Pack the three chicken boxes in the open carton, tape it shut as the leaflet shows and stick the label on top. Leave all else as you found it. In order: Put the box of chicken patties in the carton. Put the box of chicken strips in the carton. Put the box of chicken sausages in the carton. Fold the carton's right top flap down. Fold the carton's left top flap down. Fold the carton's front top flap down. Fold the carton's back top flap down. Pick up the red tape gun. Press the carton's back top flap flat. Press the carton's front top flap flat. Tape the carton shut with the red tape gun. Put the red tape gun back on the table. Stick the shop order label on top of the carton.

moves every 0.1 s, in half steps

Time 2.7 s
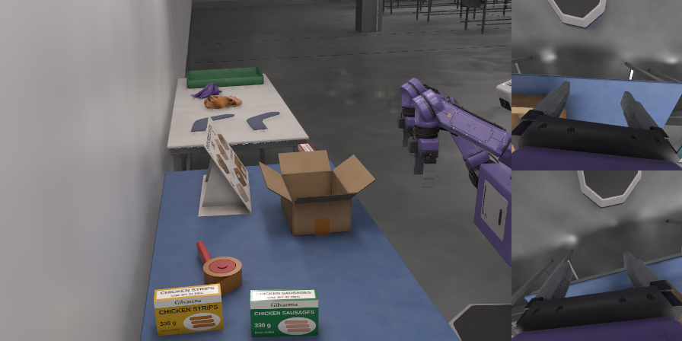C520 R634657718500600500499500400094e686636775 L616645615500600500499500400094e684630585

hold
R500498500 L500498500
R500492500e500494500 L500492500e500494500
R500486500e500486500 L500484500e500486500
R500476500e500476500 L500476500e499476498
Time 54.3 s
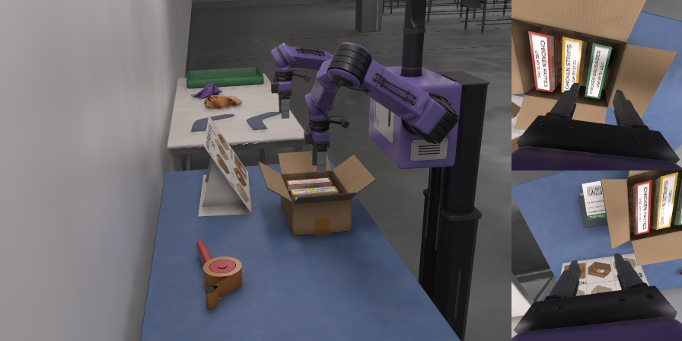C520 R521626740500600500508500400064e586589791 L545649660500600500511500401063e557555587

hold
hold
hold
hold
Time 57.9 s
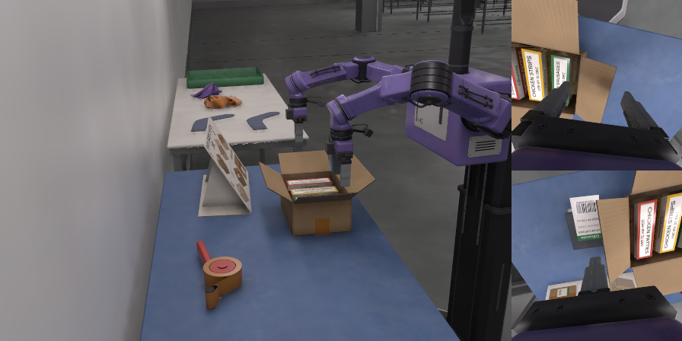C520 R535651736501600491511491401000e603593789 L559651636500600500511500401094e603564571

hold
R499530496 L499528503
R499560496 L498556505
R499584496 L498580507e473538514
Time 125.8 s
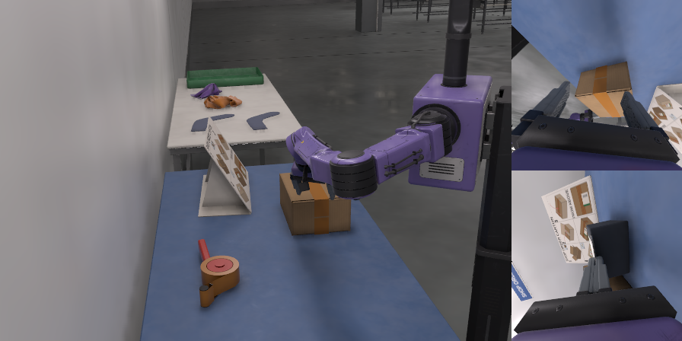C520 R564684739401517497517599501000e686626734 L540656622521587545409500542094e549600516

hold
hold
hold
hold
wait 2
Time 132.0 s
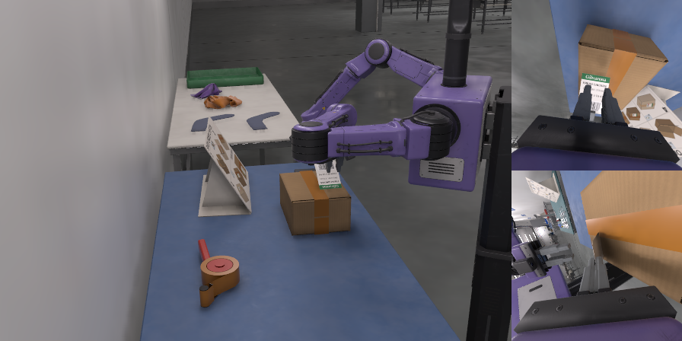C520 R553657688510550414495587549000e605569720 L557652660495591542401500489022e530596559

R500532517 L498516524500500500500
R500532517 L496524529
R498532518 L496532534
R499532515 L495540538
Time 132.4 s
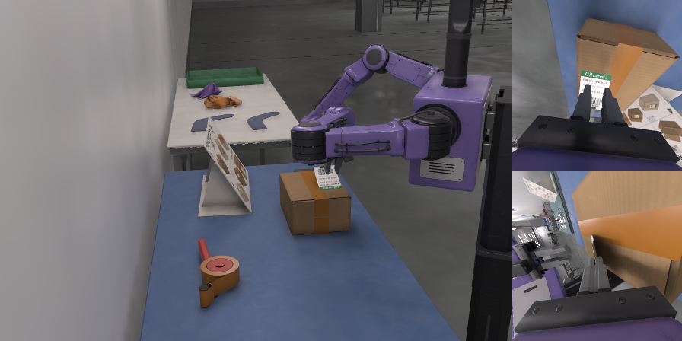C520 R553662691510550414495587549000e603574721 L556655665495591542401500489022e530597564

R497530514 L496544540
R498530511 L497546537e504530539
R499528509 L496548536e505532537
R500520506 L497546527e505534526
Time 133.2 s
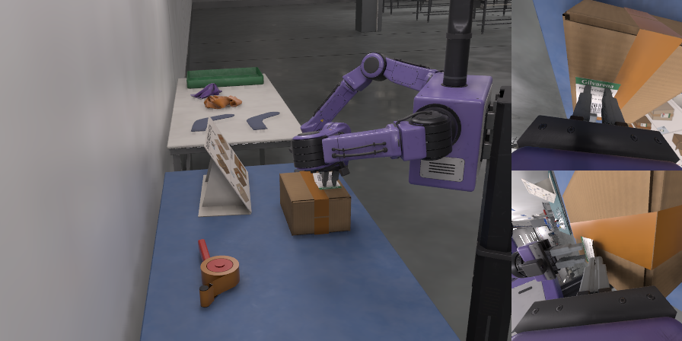C520 R553668693510549413495587549000e602580722 L555670674495591542401500489022e531606573

hold
L498508501
hold
L498508501
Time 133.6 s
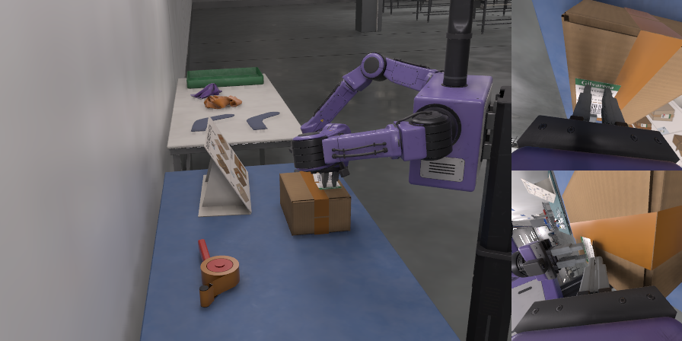C520 R553668693510549413494587549000e602580722 L555670674495590542401500489022e531606573

hold
R500502504502498499512
R500500504
R500498504
R498498505502500499500
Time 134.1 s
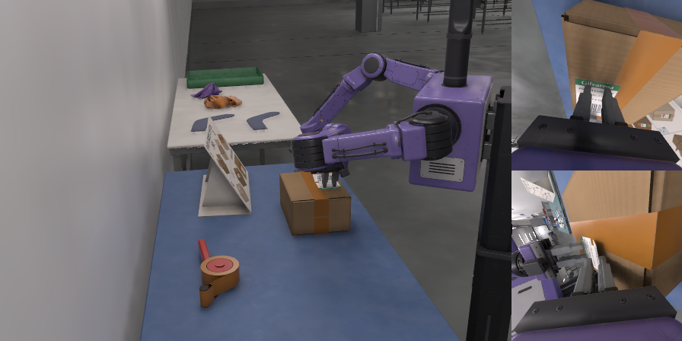C520 R553668693511549414494587549012e602580722 L555670674495590542401500489022e531606573

R497496516 L500504504
R494492536 L499494509
R492480559504504500500 L495488527
R490468574508510499500 L491488557e508498550
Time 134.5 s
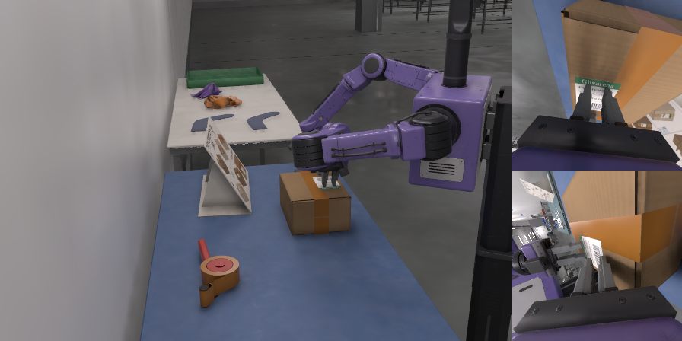C520 R552667698510550414495586550012e603581723 L555670676495591542401500489022e531605574

R490450581517516500500e522456507 L494498564e511506558
R491434585525524499500 L497514548e511512547
R490424587532528499500 L498518524e507512525
R488418588533532498500 L498514507e504508511
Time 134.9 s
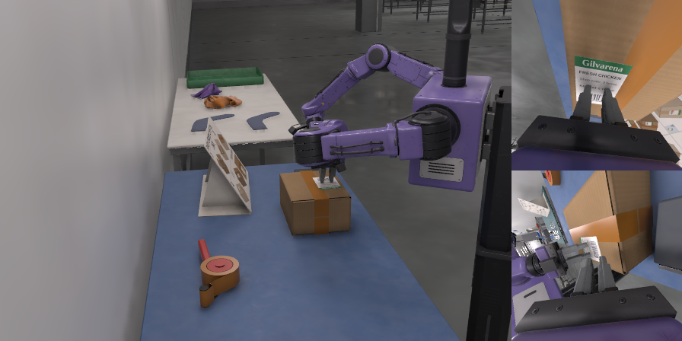C520 R551657713500561421502579561012e608571724 L554670684496591541401500489022e533606582

R488416588533532498540 L498506505e503504507
R488418592533532498540 L497494510e502502506
R491434578527526498540 L495490527
R495460549516516498540 L491488557
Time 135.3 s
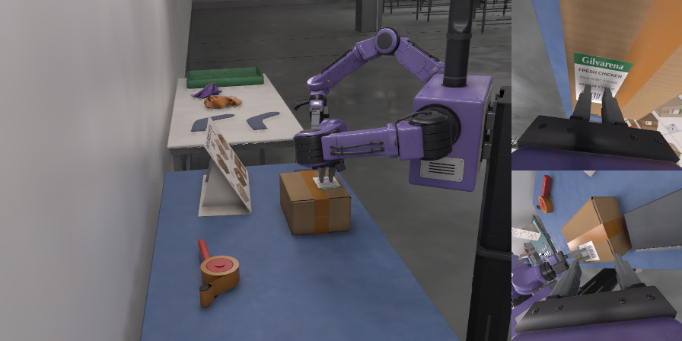C520 R549643728487575435515566573061e614558721 L554670686496591542401500489022e533607583

R498482518506508500533 L494498562
L494512547
R500500500500500500500 L498520524
hold
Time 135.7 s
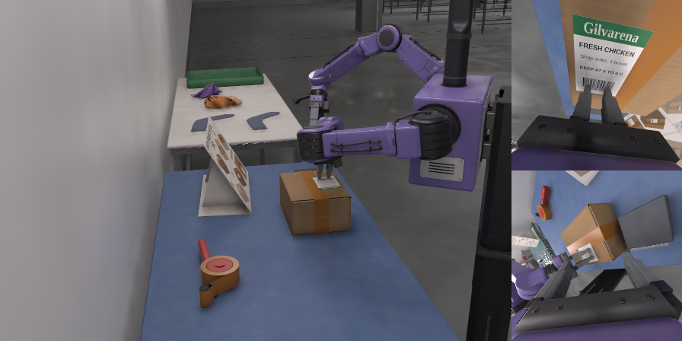C520 R549641730485577438518564575094e615556721 L553670694495591542401500489022e536607591

L499512503
hold
hold
hold
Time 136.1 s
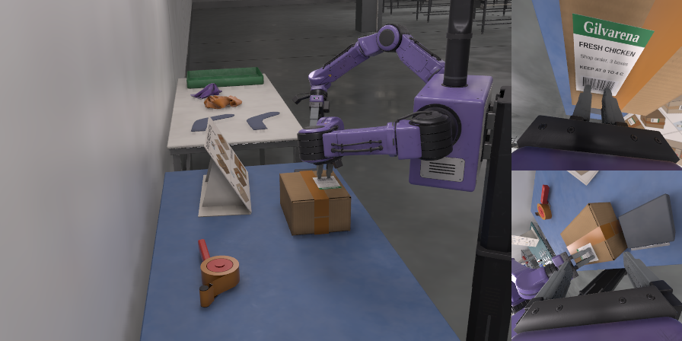C520 R549641730485577438518564575094e614556721 L553670694495591542401500489022e536607591

hold
R497502503
R498504505
hold
hold
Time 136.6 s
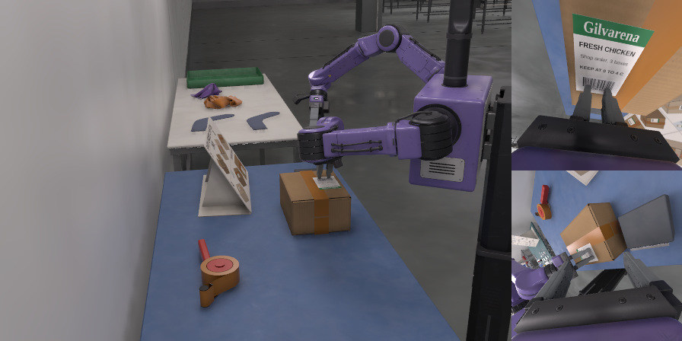C520 R549641730485577438518564575094e614557721 L553670694495591542401500489022e536607591

hold
L498482501e499498498
L499454498e495482493
L501426485e489466481
L504414464500500500540e483454466
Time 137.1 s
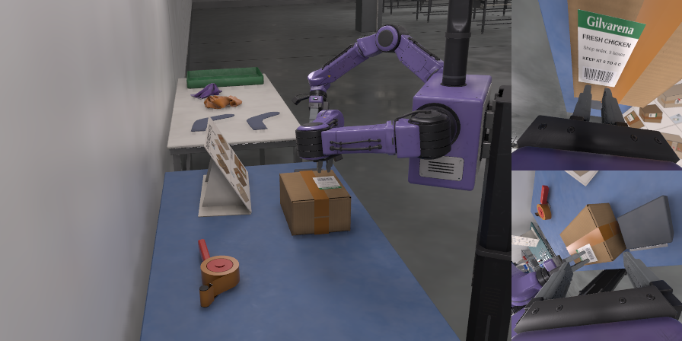C520 R548642731486577437518564575094e614557721 L553664694495591542401500489022e535605590

L507412444498500501540e480450452
Re503502501 L508412431498500501540e480446441
Re502502499 L508414424498500501532e482448434
L509414422e485446427
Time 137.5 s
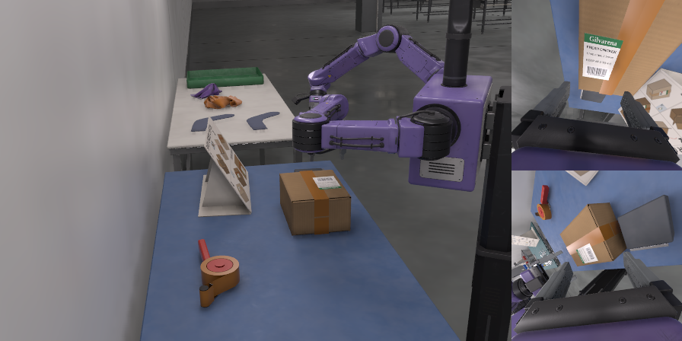C520 R548641730485577437518564575094e614557721 L554648682495591542401500489094e532596581

L509414422e490452427
L510420424
L507444446
L504472471
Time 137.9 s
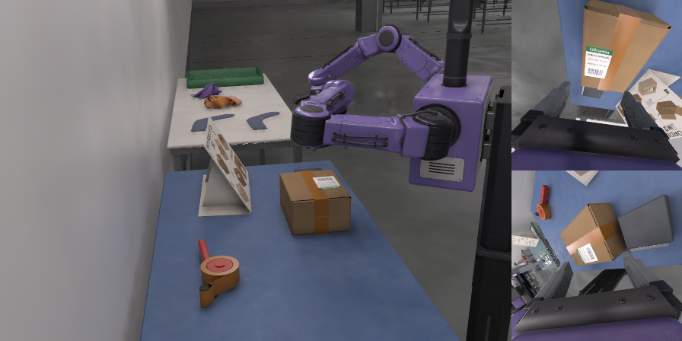C520 R549641730485577438518564575094e614557721 L555635671495591542401499489094e530588569

L503492490
hold
hold
hold
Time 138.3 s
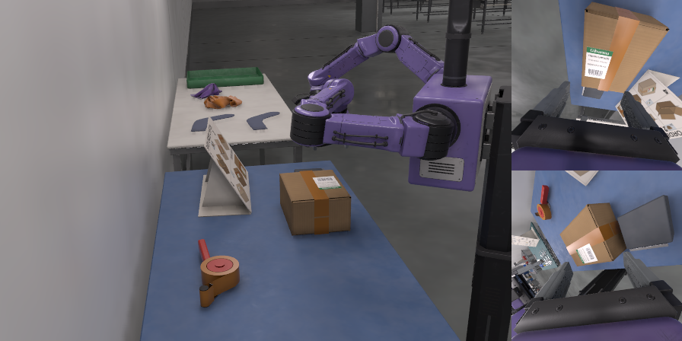C520 R548641730485577437518564575094e614557721 L555635670495591541401500489094e530587568

hold
hold
hold
hold
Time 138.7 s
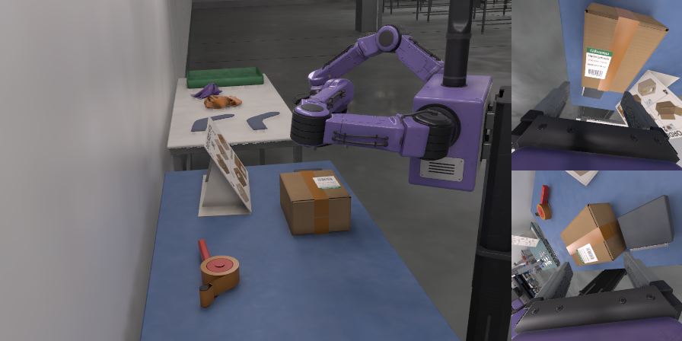C520 R548641730485577437518564575094e614557721 L555635670495591541401500489094e530587568

hold
hold
hold
hold
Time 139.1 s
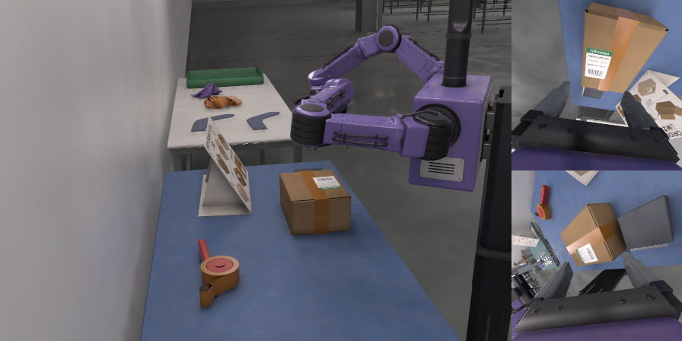C520 R548641730485577438518564575094e614557721 L556635670495591541401500489094e530587568

hold
hold
hold
hold
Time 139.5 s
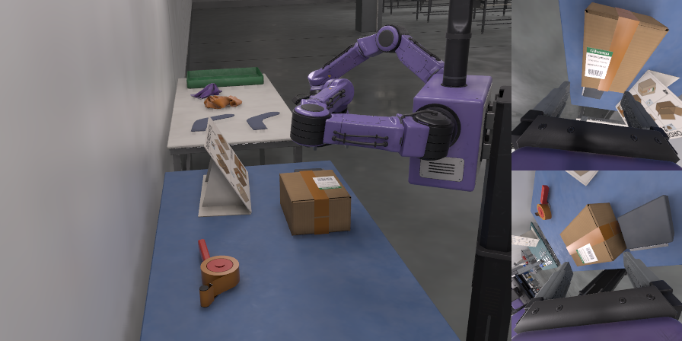C520 R548641730485577437518564575094e614557721 L556635670495591541401500489094e530587568

done
